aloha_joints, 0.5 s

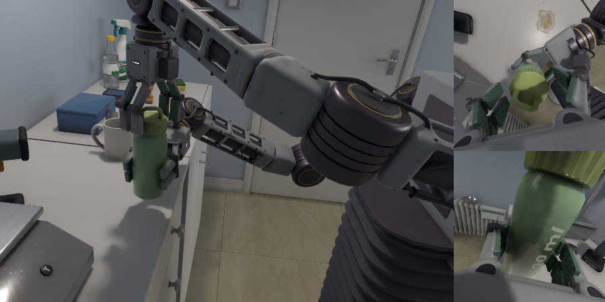R joints 42 7 -20 80 -96 68 -54, 699 50 105, 20 96 -21, 98 -20 0, 66. L joints 103 8 -78 49 -89 107 -168, 694 40 214, 1 -1 -100, -50 -86 0, 92. Torso joints 247. Camera 545 710 481, 0 -91 -42, -99 -5 10
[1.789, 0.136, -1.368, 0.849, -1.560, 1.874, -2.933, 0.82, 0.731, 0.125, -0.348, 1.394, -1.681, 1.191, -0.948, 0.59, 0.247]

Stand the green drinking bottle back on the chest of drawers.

[1.845, 0.183, -1.337, 0.929, -1.550, 1.884, -2.871, 0.82, 0.735, 0.123, -0.350, 1.389, -1.686, 1.186, -0.949, 0.47, 0.247]
